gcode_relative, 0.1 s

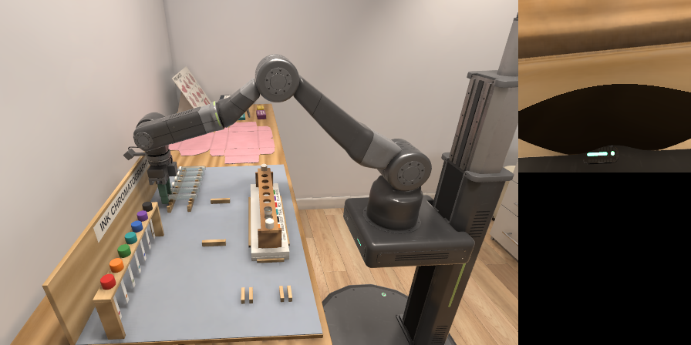R 753 -58 38, 0 0 -100, -1 -100 0, 29. Base. Camera 479 782 539, -2 -89 -46, -100 3 -3

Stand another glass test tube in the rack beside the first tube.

G91 G1 X0.0 Y0.0 Z0.0 A0.0 B0.0 C0.0 S0.0
